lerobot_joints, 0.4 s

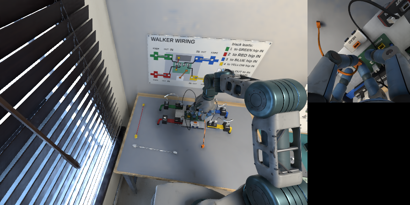R joints 57 -76 37 91 0 52 17, 562 8 125, 0 0 -100, 100 5 0, 2, tips 0 -14 156, 29 0 159, 0 8 157, -29 0 159. Torso joints 578. Base. Camera 17 178 806, 65 13 -75, 19 -98 0
{"j1.pos": 56.6, "j2.pos": -76.2, "j3.pos": 37.5, "j4.pos": 90.6, "j5.pos": -0.1, "j6.pos": 51.8, "j7.pos": 17.0, "grip.pos": 2, "thumb_x.pos": 0.0, "thumb_y.pos": -13.5, "thumb_z.pos": 156.5, "index_x.pos": 29.4, "index_y.pos": 0.0, "index_z.pos": 158.7, "middle_x.pos": 0.0, "middle_y.pos": 7.9, "middle_z.pos": 156.8, "ring_x.pos": -29.2, "ring_y.pos": 0.0, "ring_z.pos": 158.8, "t1.pos": 578.3, "forward.pos": 0.0, "left.pos": 0.0, "turn_left.pos": 0.0}

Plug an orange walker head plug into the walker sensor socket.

{"j1.pos": 54.4, "j2.pos": -71.0, "j3.pos": 40.7, "j4.pos": 85.8, "j5.pos": 0.1, "j6.pos": 53.2, "j7.pos": 13.9, "grip.pos": 0, "thumb_x.pos": 0.0, "thumb_y.pos": 6.3, "thumb_z.pos": 144.7, "index_x.pos": 29.2, "index_y.pos": 0.0, "index_z.pos": 158.8, "middle_x.pos": 0.0, "middle_y.pos": -23.6, "middle_z.pos": 132.0, "ring_x.pos": -29.7, "ring_y.pos": 0.0, "ring_z.pos": 159.0, "t1.pos": 578.4, "forward.pos": -0.1, "left.pos": 0.0, "turn_left.pos": 0.0}
